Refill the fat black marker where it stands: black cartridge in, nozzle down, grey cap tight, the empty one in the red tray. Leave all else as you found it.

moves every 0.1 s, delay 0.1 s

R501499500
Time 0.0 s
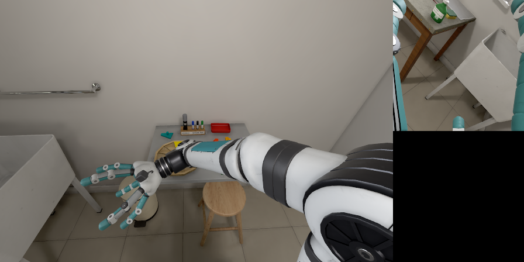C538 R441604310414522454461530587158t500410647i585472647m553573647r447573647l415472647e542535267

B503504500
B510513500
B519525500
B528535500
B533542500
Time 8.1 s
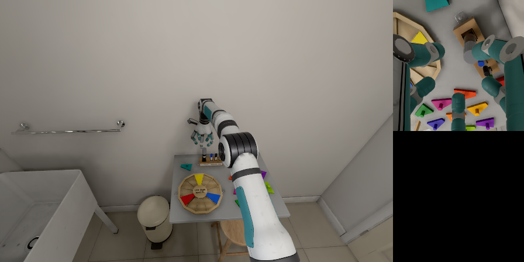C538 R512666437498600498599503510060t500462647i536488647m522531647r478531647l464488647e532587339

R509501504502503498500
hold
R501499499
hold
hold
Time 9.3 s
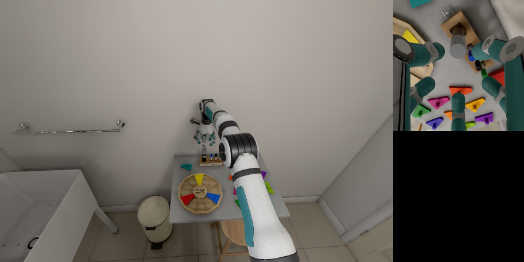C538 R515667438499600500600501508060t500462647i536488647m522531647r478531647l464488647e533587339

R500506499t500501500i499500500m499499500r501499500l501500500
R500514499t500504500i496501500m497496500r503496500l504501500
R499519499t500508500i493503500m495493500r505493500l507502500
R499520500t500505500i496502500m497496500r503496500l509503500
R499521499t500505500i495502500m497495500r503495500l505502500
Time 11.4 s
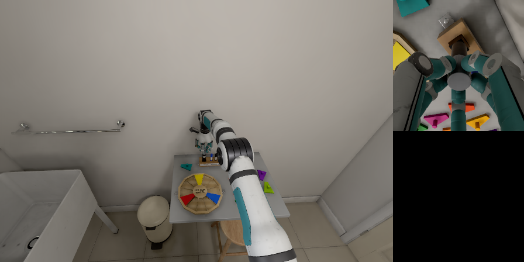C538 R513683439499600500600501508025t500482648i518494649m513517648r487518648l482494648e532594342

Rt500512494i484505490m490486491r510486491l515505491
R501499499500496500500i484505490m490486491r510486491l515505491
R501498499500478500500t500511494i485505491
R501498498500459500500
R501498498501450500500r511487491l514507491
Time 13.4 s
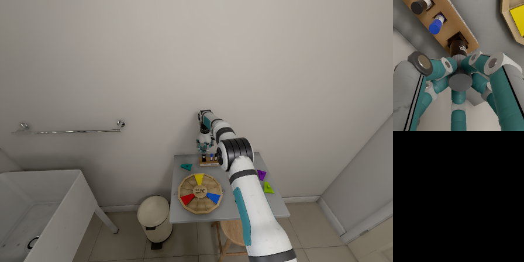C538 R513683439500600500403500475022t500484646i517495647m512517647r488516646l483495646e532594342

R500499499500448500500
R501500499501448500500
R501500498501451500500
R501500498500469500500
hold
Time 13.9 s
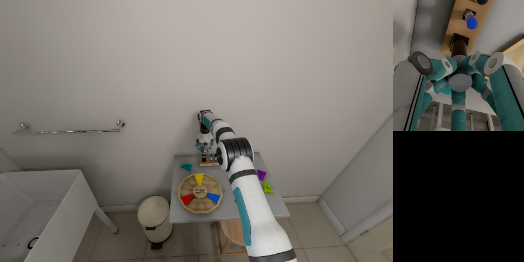C538 R513683439500600500455500411022t500484646i517495647m512517647r488516646l483495646e532594342

hold
Rm491485491r511488492l512508493
Rt500507496i488504493m493489493r509491494l509506495
R501500499500501501500t500503499i496501498m497496498r503497498l503502498
R501500499500503501500t500499500i501500500m500501500r499500500l500499500
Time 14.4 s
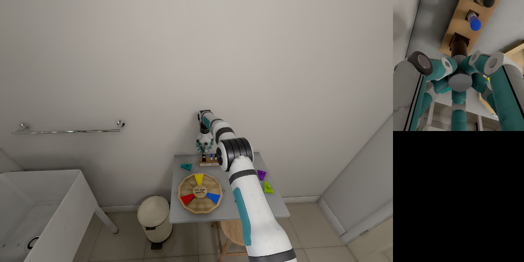C538 R513683439500600500456500410023t500483646i518495647m513517647r489517647l483495646e532594342

R501500498500505500500l499499500
R501500498500509500500t500499500m500501500r499500500
R501500499500525500500t500499500i501500500l499500500
R501499499500542500500t500497500i503499500m501502500r498502500l497499500
R501499498500550501500t500494499i505498499m503504499r497504499l495498499
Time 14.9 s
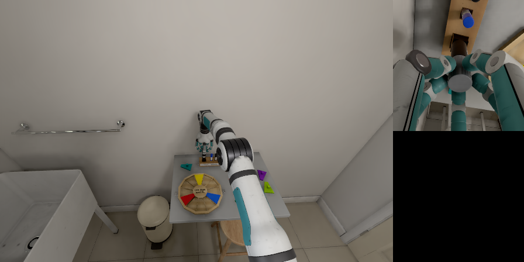C538 R513684439500600500432500426027t500481647i520494647m513518647r487518647l481494647e532595342

R501498498500552501500t500495500m502503500l496499500
R502498499500552500500i502499500m501501500r499501500
R502499499500551500500m499499500r501499500
R501499498500551500500
R501498499500552500500
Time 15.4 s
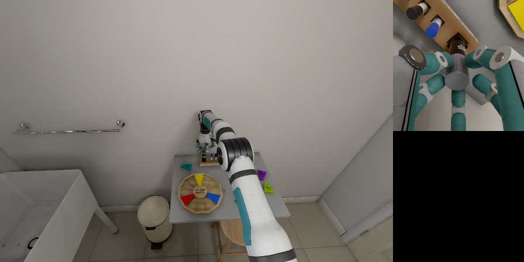C538 R513684438500600500403500524034t500476647i524493647m515520647r485520646l477493647e532594341

R501499499500552500500
R502499498500551500500
R502499498500551500500
R501498499500552500500
R501499499500552500500
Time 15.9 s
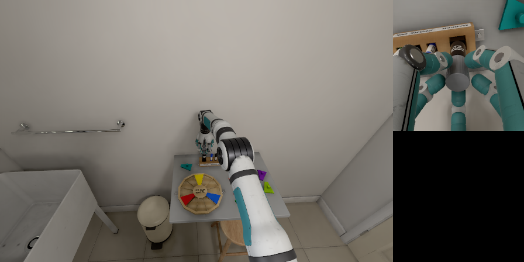C538 R513684438500600500467500594033t500476647i524493647m514520647r486520646l477493647e532594341

R501499499500551500500
R502499498500551501500
R502499498500552501500
R502498499500552500500
R501499499500551500500
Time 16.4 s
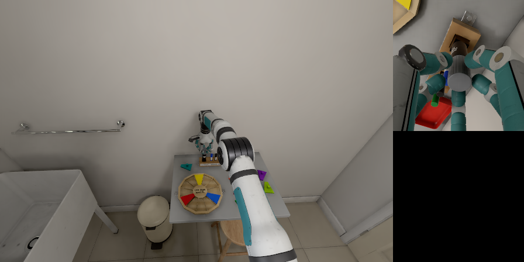C538 R514684438500600500552500586033t500476647i524493647m514520647r486520646l477493647e532594341

R501499498500551500500
R501499498500552500500
R501499499500548500500
R501499499500529500500
R501499499500510500500
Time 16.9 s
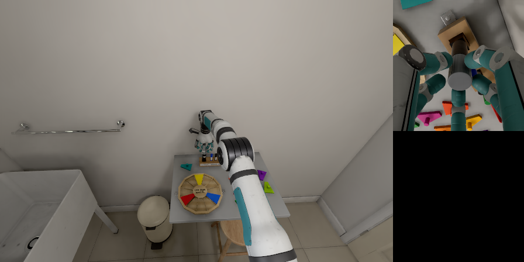C538 R514684438500600500599500511033t500476647i524493647m514520647r486520646l477493647e532594341

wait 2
Rt500502500i498500500m499498500r500499500l502500500
Rt500505500i495501500m497496500r502497500l505501500
Rt500505500m497496500
Rt500505500i495502500m497496500r503497500l505502500
Ri495502500r503496500l505502500
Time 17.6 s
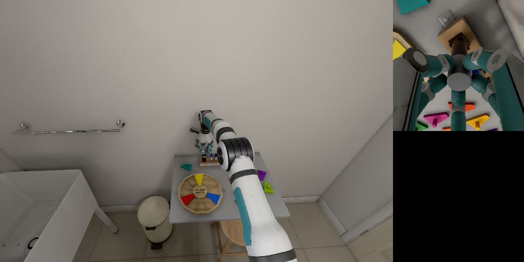C538 R514684438500600500600500508027t500479647i520493647m512517647r487518646l480493647e532594341

Rt500500499i499500499m500499499l501500499
Rt500504498i495502497m497495497r502498498l504501497
Rt500507496i491503495m494491495r504494496l508503495
R501499499501497500500t500509496i489504494m493491495r505493495l510504495
R501498498501478500500i490504495m494491495
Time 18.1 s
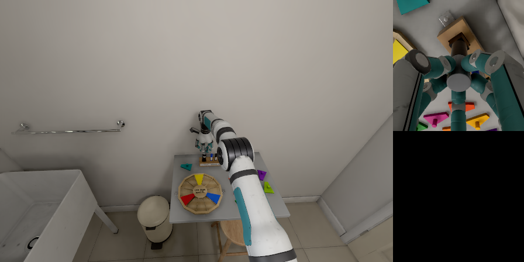C538 R514684438500600500600500510023t500481646i518494647m511516647r488516646l482494646e532594341

R501498498500458500500t500507497l509503496
R501498499500450500500
R501499499500448500500i491502495
R501499499500447500500
R501499499500448500500
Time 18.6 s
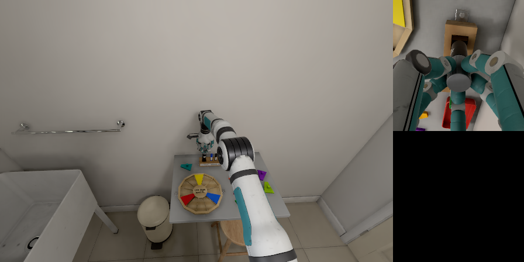C538 R514684438500600500562500578023t500482647i518494646m511516647r488516646l482494646e532593341

R501499498500448500500
R501499498500448500500
R501498499500448500500
R501498499500447500500
R501499499500447500500
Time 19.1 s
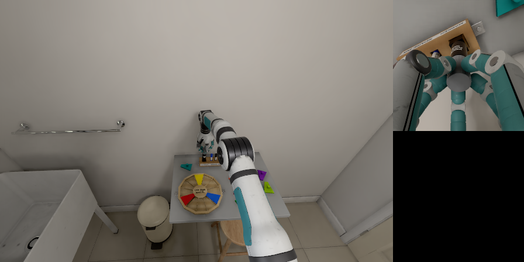C538 R514683438500600500459500591023t500482647i518494646m511516647r488516646l482494646e532593341

R501499498500448500500
R501498498500448500500
R501498499500448500500
R501498499500448500500
R501499498500447500500
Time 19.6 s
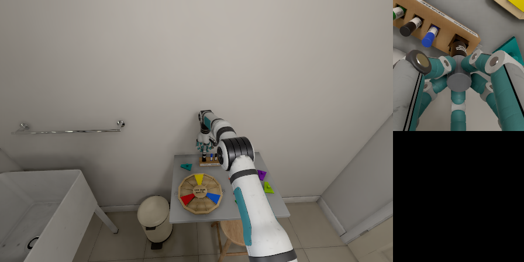C538 R514683438500600500403500525022t500482647i518494646m511516647r488516646l482494646e532593341

R501499498500447500500
R501498499500448500500
R501499499500448500500i491502496r507494496l509504496
R501499499500448500500
R501498498500451500500
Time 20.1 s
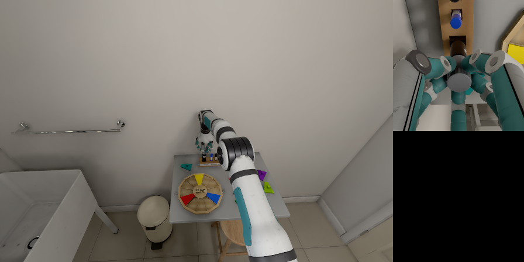C538 R514683438500600500426500432022t500482647i518494646m511516647r489516646l483494646e532593341

R501498498500469500500
hold
R501499499t500506497i492502496m495492496r505494496l507503496
Rt500505498i494502497m496493497r504495497l506503497
Rm496493496
